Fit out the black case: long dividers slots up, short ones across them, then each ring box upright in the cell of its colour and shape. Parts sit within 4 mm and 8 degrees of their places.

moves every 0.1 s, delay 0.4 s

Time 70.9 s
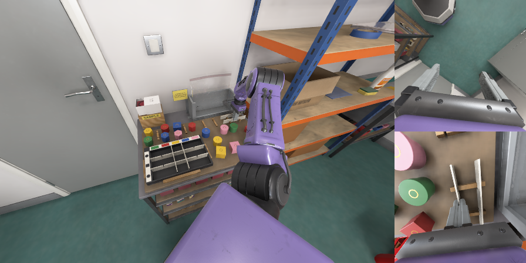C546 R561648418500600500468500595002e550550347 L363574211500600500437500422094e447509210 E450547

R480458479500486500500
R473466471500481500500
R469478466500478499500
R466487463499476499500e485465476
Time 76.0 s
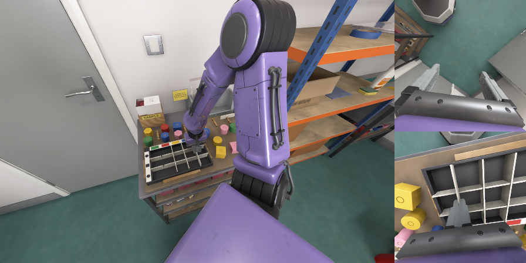C546 R497642349499600502406500467002e523514316 L363574211500600500437500422094e447509210 E450547

R500506500
R500506500
R500505500
R500504500
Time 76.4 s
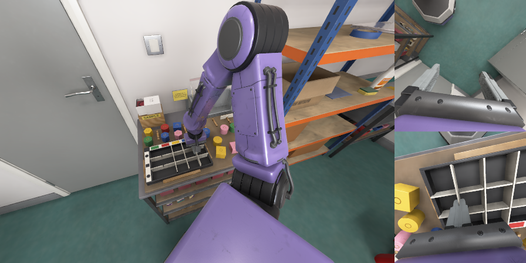C546 R497644349500600500406500467002e522516318 L363574211500600500437500422094e447509210 E450547

hold
hold
hold
R500500500500500500522
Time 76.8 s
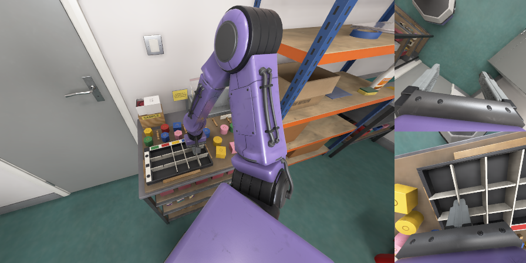C546 R497646349500600500406500467002e521517320 L363574211500600500437500422094e447509210 E450547

hold
hold
hold
R500498500
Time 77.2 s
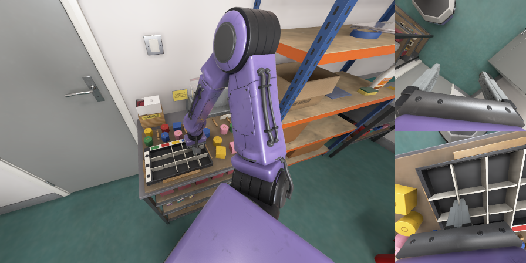C546 R497647349500600500406500467002e520517320 L363574211500600500437500422094e447509210 E450547

R501486501500503500500
R503473503500506500500
R511465513500512500500
R519465524500518500500
R528475536500523500500
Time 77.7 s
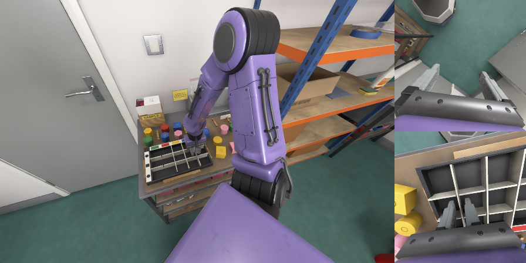C546 R497647349500600500406500467024e520517320 L363574211500600500437500422094e447509210 E450547

R533485543500525500500
R537494547500525500500
R538498548500525500500
R538500548500526500500
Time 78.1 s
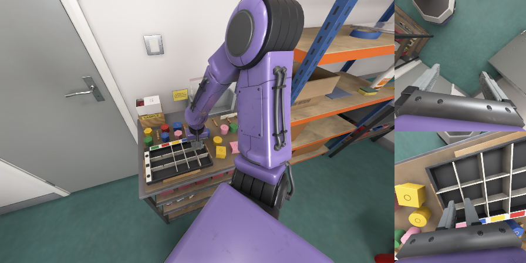C546 R499638353500600500403500478024e526513315 L363574211500600500437500422094e447509210 E450547

R538500548500526499500e510515523
R538500548500526499500e510516523
R538500548500526499500e509517523
R539500548501525500500
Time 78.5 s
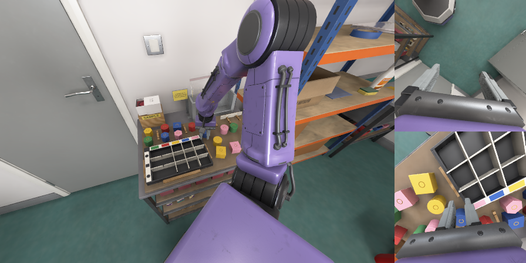C546 R508634365500600500400500502024e530514318 L363574211500600500437500422094e447509210 E450547

R538500548501525500500
R538500548501525500500
R538500548500526500500
R538500548500526499500
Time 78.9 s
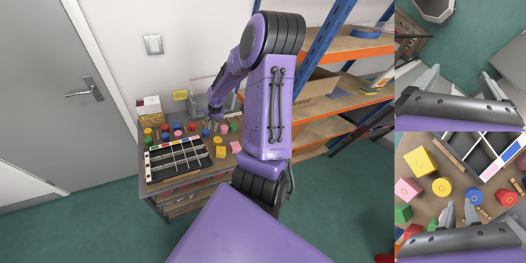C546 R520634380500600499405500530024e534519325 L363574211500600500437500422094e447509210 E450547

R538500548500526499500
R538500548501525499500
R538501548501525500500
R537503548501525500500
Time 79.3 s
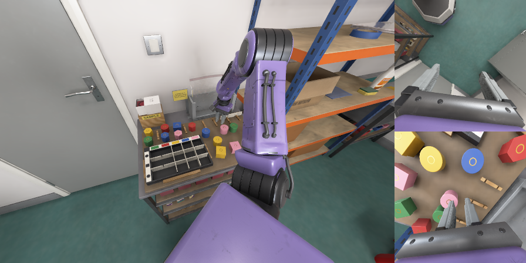C546 R534634398500600500419500559024e536526333 L363574211500600500437500422094e447509210 E450547

R536507547501525500500
R530515539501523500500
R523521528501520500500
R513520516501513500500
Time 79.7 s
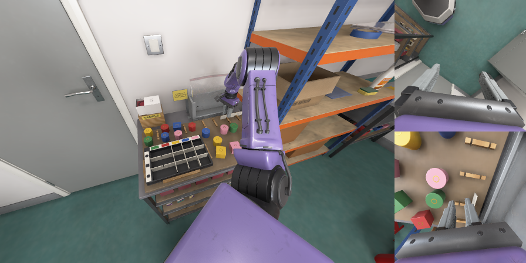C546 R546634414500600499439501579024e539537342 L363574211500600500437500422094e447509210 E450547

R506514507501507500500
R501507502
hold
R499501500
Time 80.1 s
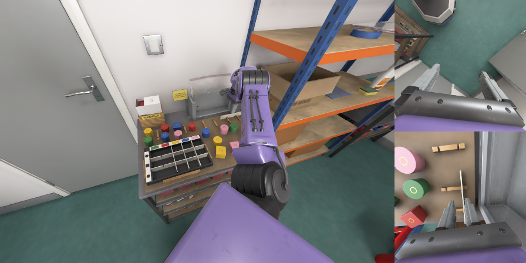C546 R556638427500600499462501593024e543554349 L363574211500600500437500422094e446509210 E450547

hold
hold
R500507500
R500514500
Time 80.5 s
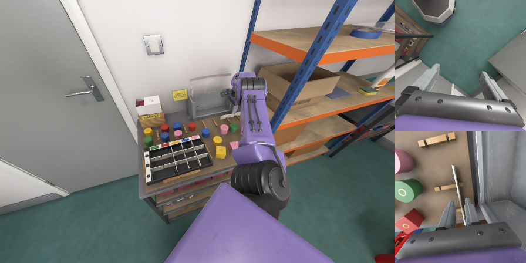C546 R558641429500600500468500595024e543559351 L363574211500600500437500422094e447509210 E450547

R500519500
R500519500
R500513499
hold
R500502499
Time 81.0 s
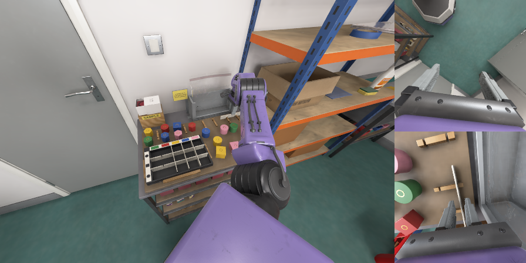C546 R558643429500600500468500595024e543560351 L363574211500600500437500422094e447509210 E450547

hold
hold
hold
R500500500500500500476
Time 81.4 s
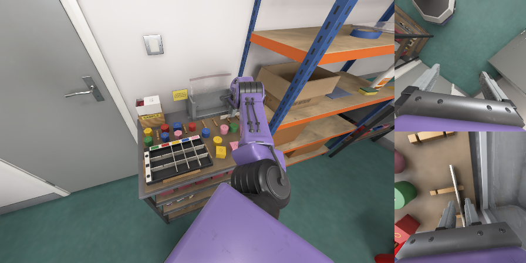C546 R557648429500600500468500595024e543563351 L363574211500600500437500422094e447509210 E450547

hold
hold
hold
R499492500
R499479499
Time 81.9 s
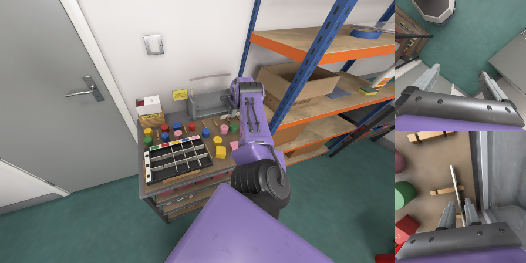C546 R557648429500600500468500595013e543563352 L363574211500600500437500422094e447509210 E450547

R493464494500498500500
R483454486500493500500
R471455475500487499500
R461465464500482499500
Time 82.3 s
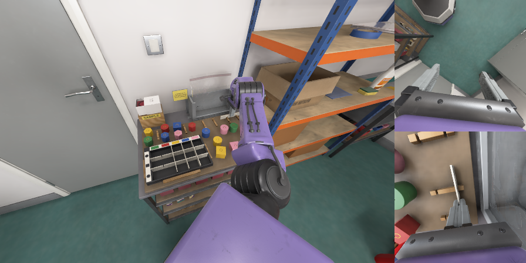C546 R557648429500600500468500595002e543563352 L363574211500600500437500422094e447509210 E450547

R454478456500479499500
R450489452499478499500
R448495451499477499500
R448498451499477499500
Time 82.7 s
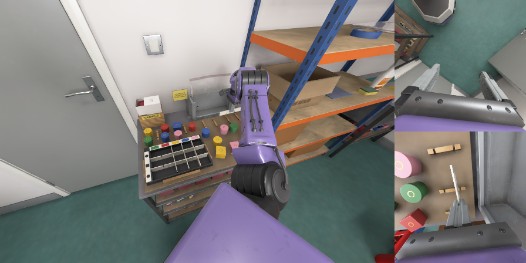C546 R553636425500600501462499593002e541550348 L363574211500600500437500422094e446509210 E450547

R447500451500477500500
R446500451500477500500e485472472
R446500451500477500500
R446500451500476500500
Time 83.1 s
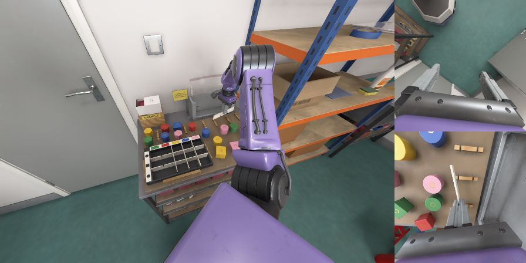C546 R538630411501600501442500581002e534533339 L363574211500600500437500422094e447509210 E450547

R447500451500477500500
R447500451500477500500
R447500451500477500500
R447500451500477500500
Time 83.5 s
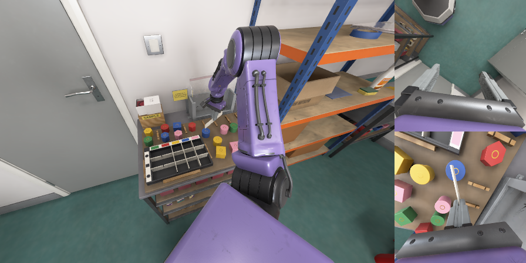C546 R521630396501600502423500564002e528523329 L363574211500600500437500422094e447509210 E450547

R447500452500477500500
R447500452500477500500
R447500452500477500500
R447500452500477500500
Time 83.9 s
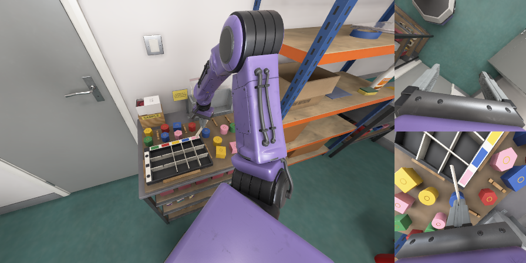C546 R504630380501600503409500542002e522517321 L363574211500600500437500422094e447509210 E450547

R447499452500477500500
R447500452500477500500e484498483
R446501452500477501500
R447503452500477501500
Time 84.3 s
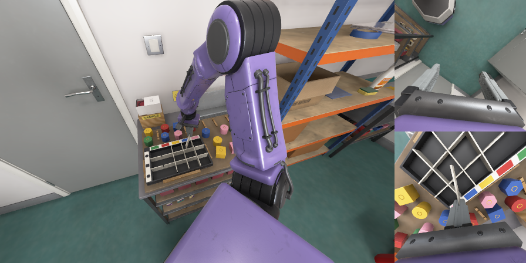C546 R490630366501600504402500521002e516514313 L363574211500600500437500422094e447509210 E450547

R452508457500479501500
R462516466500481501500
R475521478500486501500
R487520489
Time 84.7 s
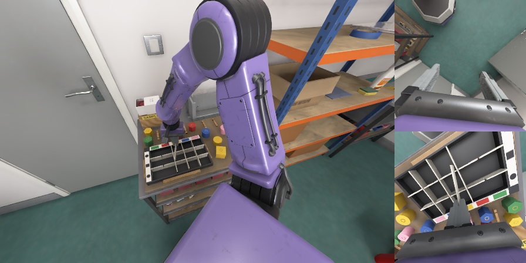C546 R471630349500600504400501492002e510513306 L363574211500600500437500422094e447509210 E450547

R495514496
hold
R500503500500500500500
hold
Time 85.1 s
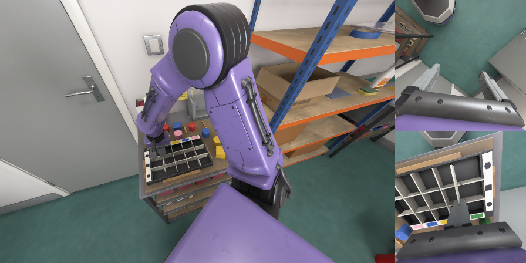C546 R458633338499600505404501472002e503515304 L363574211500600500437500422094e447509210 E450547

hold
hold
hold
hold
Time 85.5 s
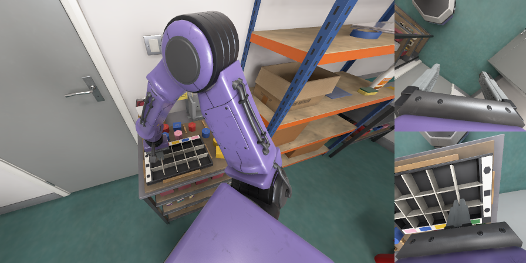C546 R456638335498600504405500467002e501517305 L363574211500600500437500422094e447509210 E450547

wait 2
R500501499
R500503499
R501505499
R501506500
R501506500
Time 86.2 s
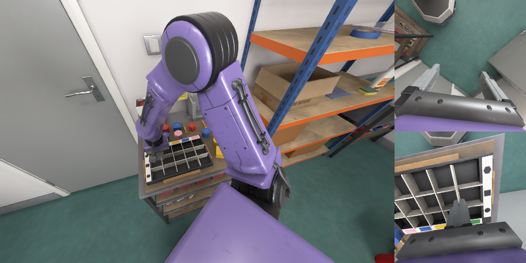C546 R456638336498600504405500467002e501517305 L363574211500600500437500422094e447509210 E450547

R500506500
R500506499
R501504498
R501503497499500500500
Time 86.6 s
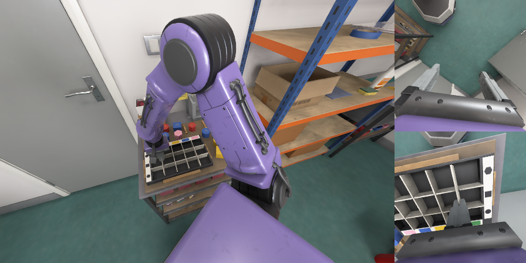C546 R456639335498600504405500467002e500518305 L363574211500600500437500422094e447509210 E450547

R501503498498500499500
R500504499497500499500
R500505501497500499500
R500506501497500499500
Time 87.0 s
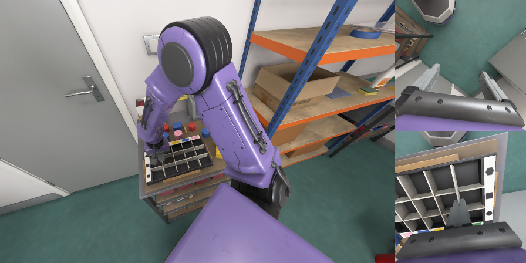C546 R456641335498600504405500467002e499518306 L363574211500600500437500422094e447509210 E450547

R500506501
R499506501
R500506500
R500506500
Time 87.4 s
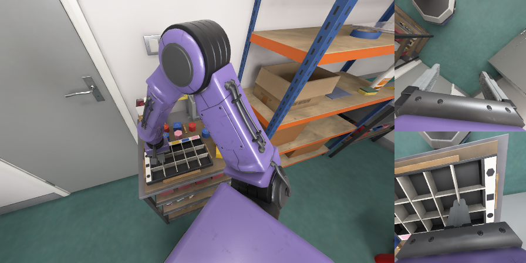C546 R457643335500600502405500467002e499519307 L363574211500600500437500422094e447509210 E450547

R500506500
R500506500
R500505500
R500504500
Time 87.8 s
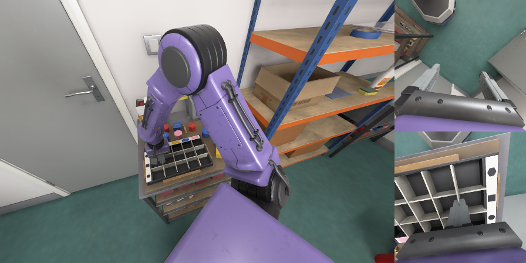C546 R456645335500600500405500467002e498521309 L363574211500600500437500422094e447509210 E450547

hold
hold
hold
R500500500500500500540
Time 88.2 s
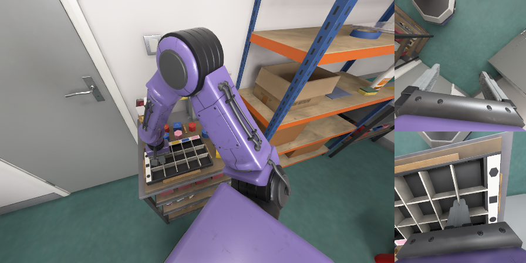C546 R456646335500600500405500467002e497522310 L363574211500600500437500422094e447509210 E450547

R500500500500500500540
R500500500500500500540
hold
R500498500
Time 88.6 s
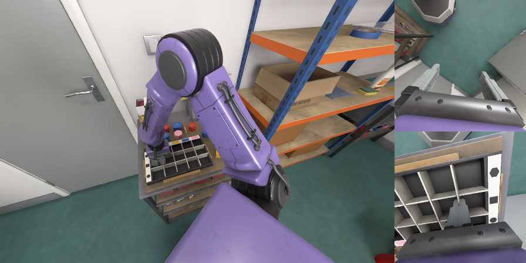C546 R456647335500600500405500467003e496522310 L363574211500600500437500422094e447509210 E450547

R502486500500501500500
R505474501500503500500
R519467505500506500500
R535468510500509500500
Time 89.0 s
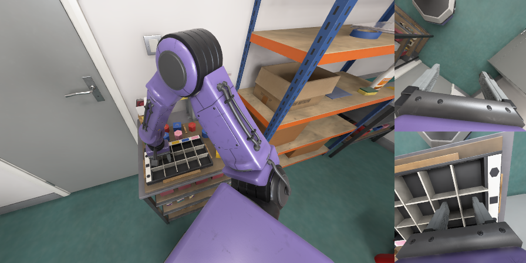C546 R456647335500600500405500467056e496522310 L363574211500600500437500422094e447509210 E450547

R551478515500512500500
R562488519499514500500
R568496520499514500500
R570499520499514499500
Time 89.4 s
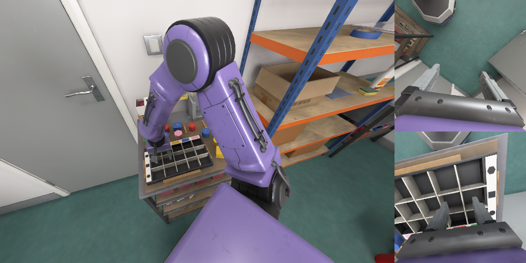C546 R458641336500600500405500470056e500519308 L363574211500600500437500422094e447509210 E450547

R571500520500514499500
R571500520500515499500
R571501521501515499500
R571501521500515499500
